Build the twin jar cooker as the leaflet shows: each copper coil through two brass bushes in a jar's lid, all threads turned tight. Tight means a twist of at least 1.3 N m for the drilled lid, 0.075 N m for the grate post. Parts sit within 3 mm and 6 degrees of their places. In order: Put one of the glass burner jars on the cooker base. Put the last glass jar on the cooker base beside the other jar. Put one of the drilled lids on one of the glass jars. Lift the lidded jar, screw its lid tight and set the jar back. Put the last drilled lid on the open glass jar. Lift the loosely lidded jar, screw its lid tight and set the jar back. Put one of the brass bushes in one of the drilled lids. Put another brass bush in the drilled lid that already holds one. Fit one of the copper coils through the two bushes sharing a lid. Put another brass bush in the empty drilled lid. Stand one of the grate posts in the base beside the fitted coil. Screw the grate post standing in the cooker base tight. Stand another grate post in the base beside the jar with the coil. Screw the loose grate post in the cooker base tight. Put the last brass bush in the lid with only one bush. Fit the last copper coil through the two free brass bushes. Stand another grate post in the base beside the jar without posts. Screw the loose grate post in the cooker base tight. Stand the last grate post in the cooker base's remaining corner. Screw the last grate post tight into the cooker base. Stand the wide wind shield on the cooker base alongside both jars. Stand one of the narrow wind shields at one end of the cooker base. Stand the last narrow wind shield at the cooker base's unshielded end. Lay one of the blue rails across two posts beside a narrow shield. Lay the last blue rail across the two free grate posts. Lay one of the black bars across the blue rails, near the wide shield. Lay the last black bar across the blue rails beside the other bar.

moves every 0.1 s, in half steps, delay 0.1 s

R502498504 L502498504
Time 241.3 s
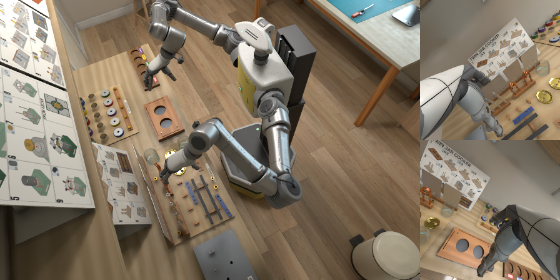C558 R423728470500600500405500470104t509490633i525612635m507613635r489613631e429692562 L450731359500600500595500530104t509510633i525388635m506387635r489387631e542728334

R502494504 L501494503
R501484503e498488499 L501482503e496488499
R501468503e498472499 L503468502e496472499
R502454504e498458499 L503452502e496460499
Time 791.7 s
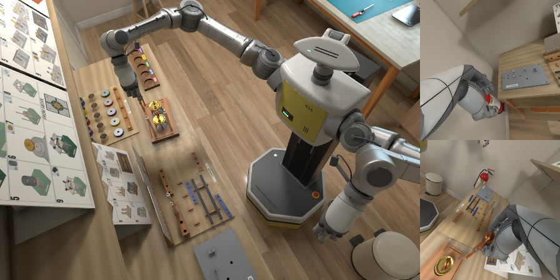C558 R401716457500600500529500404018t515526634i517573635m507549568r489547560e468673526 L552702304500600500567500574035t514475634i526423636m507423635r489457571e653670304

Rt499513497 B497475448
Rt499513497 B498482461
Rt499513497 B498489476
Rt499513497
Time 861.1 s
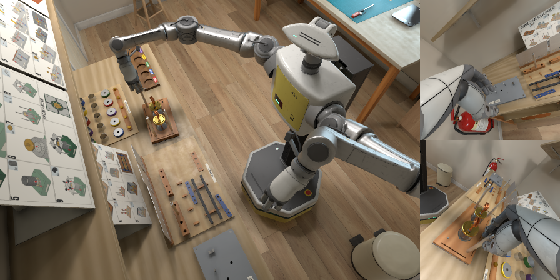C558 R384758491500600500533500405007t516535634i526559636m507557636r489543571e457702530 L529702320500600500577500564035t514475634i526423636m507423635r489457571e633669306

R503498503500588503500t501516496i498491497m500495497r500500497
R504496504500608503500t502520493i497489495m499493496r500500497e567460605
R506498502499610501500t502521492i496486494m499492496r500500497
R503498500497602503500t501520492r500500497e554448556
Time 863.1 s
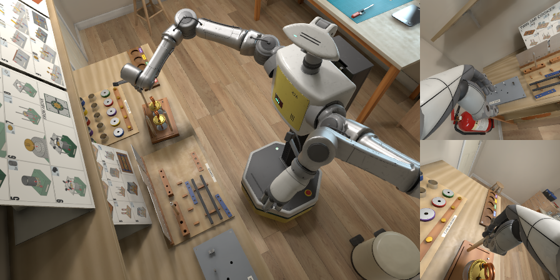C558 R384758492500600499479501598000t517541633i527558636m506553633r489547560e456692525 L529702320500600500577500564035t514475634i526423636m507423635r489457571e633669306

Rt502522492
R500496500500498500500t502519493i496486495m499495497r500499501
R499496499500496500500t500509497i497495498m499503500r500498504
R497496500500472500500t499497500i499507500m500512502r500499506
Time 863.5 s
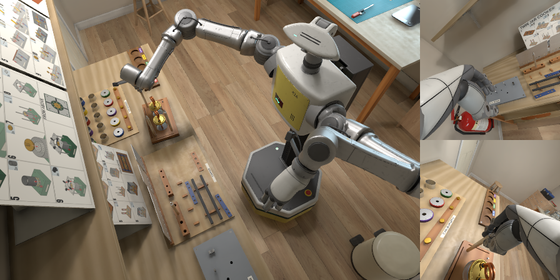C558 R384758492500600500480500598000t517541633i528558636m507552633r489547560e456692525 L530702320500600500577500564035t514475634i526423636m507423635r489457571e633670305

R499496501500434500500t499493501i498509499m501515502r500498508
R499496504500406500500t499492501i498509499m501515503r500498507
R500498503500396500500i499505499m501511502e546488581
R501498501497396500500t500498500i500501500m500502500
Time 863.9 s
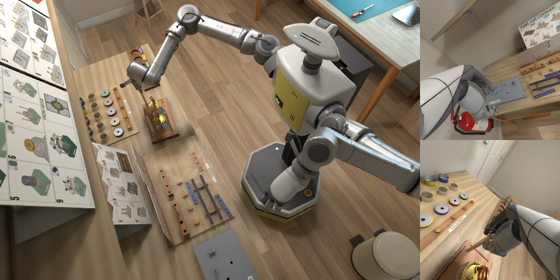C558 R384758491501600501437500577018t516534634i526568636m507568635r489543570e463691538 L530702320500600500577500564035t514475634i526423636m507423635r489457571e633670305

R504498501497394500500m500498500
R504498501497394500500i500499500
R503496503499394501500e547488555
R501496501497396503500
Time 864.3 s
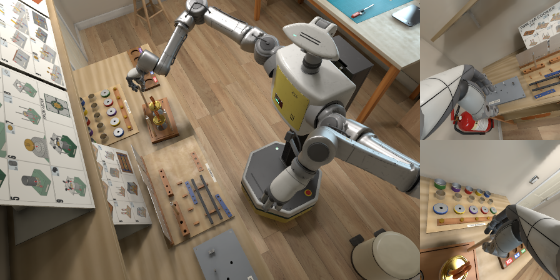C558 R384758491501600501403501524019t516533634i526568636m507568636r489543571e470690549 L530702320500600500577500564035t514475634i526423636m507423635r489457571e633670305

R501496501496402502500
R500496503497408500500
R500494503497414500500
R499496501499418501500
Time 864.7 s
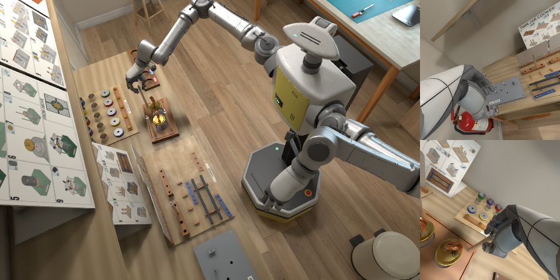C558 R384758492501600501410501456018t516533634i526568635m507568636r489543571e476687554 L530702320500600500577500564035t514475634i526423636m507423635r489457571e633670305

R499494499499414501500e475532480
R500496497499406499500e458556466
R503498497499400499500
R503498497499396499500
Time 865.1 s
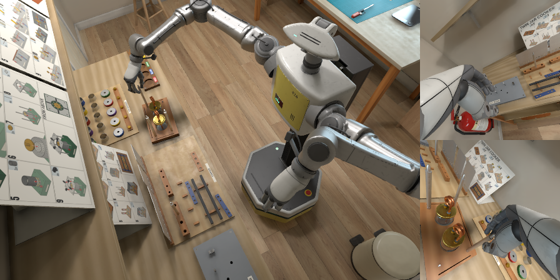C558 R384758492500600501459501409018t516533634i526568635m507568636r489543571e469695549 L530702320500600500577500564035t514475634i526423636m507423635r489457571e633670305

R503496497499394499500
R504496498500394497500
R505498497500414497500
R505498497500454497500
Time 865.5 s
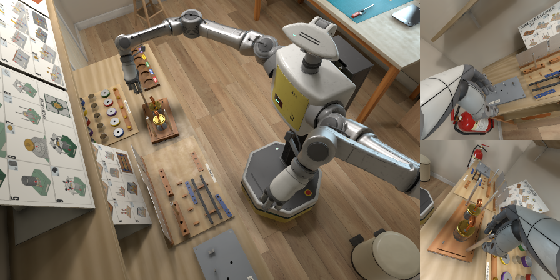C558 R383758492499600499531500405018t516533634i526568635m507568636r489543571e456703529 L529702320500600500577500564035t514475634i526423636m507423635r489457571e633670305

hold
hold
R504496501503500500500
hold
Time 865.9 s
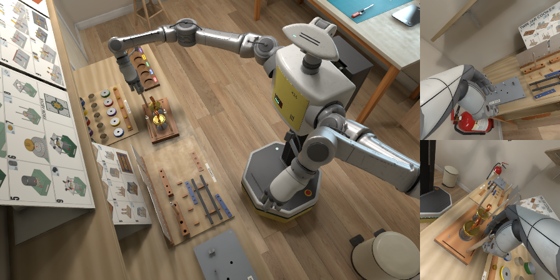C558 R384758492500600499541500409018t516533634i526568635m507568636r489543571e455704525 L530702320500600500577500564035t514475634i526423636m507423635r489457571e633670305

hold
R504500498500504500500t500503500i500497500m500496499
R504498501500506500500t501504500i500495500m500494499
R503498503500508500500t501504500i500495500
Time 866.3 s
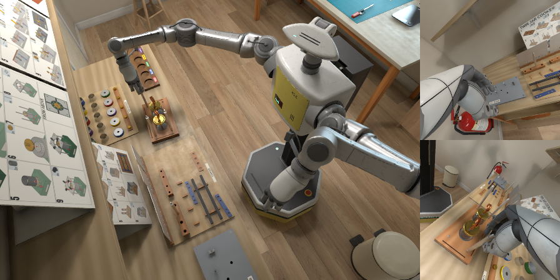C558 R384758491500600500540500408015t516535634i526566635m507565635r489543571e455704526 L529702320500600500577500564035t514475634i526423636m507423635r489457571e633670305

R503498500500506500500t501504500i500495500m500496500
R504498498500506500500t501504500i500495500m500496500e501494501
R504498498500508500500t500499500i500495500m500496500
R503496500500508500500i500494500m500495501
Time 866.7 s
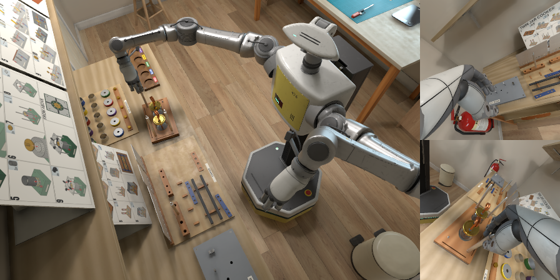C558 R384758492500600501536500407007t516537635i526560636m507560635r489543571e456702528 L529702320500600500577500564035t514475634i526423636m507423635r489457571e633669305

R503498500499514501500t500503499i499498499m499500500
R501498501499550501500t502513497i498496498m499497498r500500499
R500498503500588500500t503523492i498493496m499494495r500500497
R503496503499608501500t503524491i498489495m500492495e569460603
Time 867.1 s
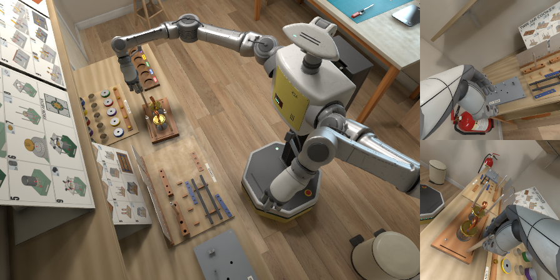C558 R383758492500600501512501401004t516538634i526559636m506557634r489543570e462700540 L529702320500600500577500564035t514475634i526423636m507423635r489457571e633669306

R504496501499610502500t502523491i497486494m500492496r500500497
R504496498497602503500t502522491i496485494m500496498r500500497
R504496496497592503500t502522492i495484494m499498500r500500497
R504496496499586504500t502522492r500501497
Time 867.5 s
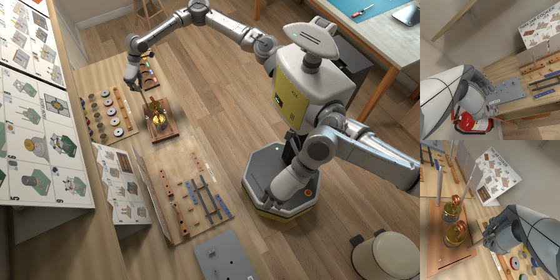C558 R383758492501600501442502419000t517540634i527559636m507552632r489543566e474692553 L530702320500600500577500564035t514475634i526423636m507423635r489457571e633670305

R502496494500586503500t502522491m500499500r500501497
R502496494499586504500t502522491r500501497
R501498493500592503500t502522491i495484493r500501497
R500498494500602503500t502523491r500501498
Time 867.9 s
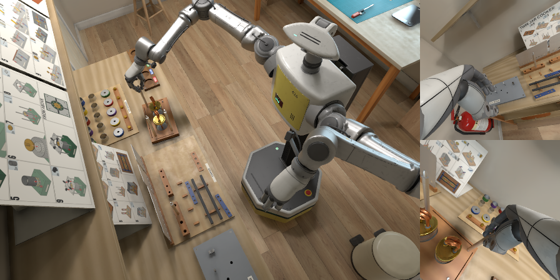C558 R384758492501600501408501460000t517540634i527559636m506552632r489544563e476691555 L530702320500600500577500564035t514475634i526423636m507423635r489457571e633670305

R500496494500612503500t502522491r500501499
R498496496501616501500t502523491m500501500r500502499
R497496495501616501500t502522490
R497496495503614500500t502523491e436516409
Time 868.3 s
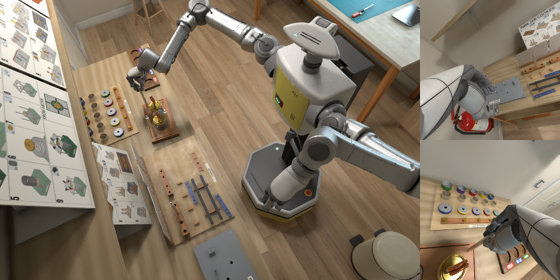C558 R384758492501600499410501543000t517540634i525560636m506552632r489547560e467695545 L530702320500600500577500564035t514475634i526423636m507423635r489457571e633670305

R497496497503616500500t502523491m500501501e435508395
R497496497504616498500t501523491
R497496497504592498500t501523491
R497496497503548500500t501523491
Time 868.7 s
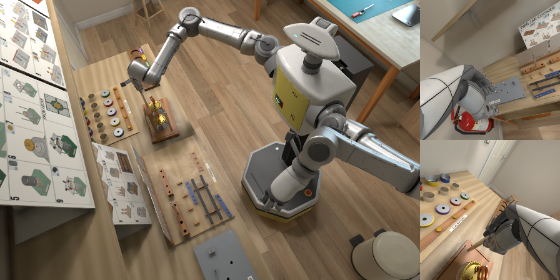C558 R384758492500600498460502592000t517540634i525560636m506552632r489547560e458697531 L530702320500600500577500564035t514475634i526423636m507423635r489457571e632671305

Rt501522491i497482492
Rt501521491
Rt500521491
Rt500511496i497492497
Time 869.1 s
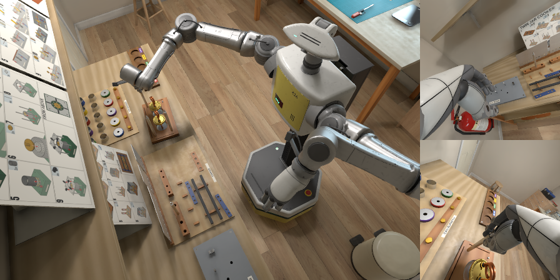C558 R384758491500600499480501598000t517541634i527559636m506553633r489547560e456698526 L530702320500600500577500564035t514475634i526423636m507423635r489457571e633670305

R499496501501496501500t500499500i499502501
R497496503500474500500
R497496503500436500500t500499500i499502500m500501500
R497498503500406500500t500499500m500502500e537480570
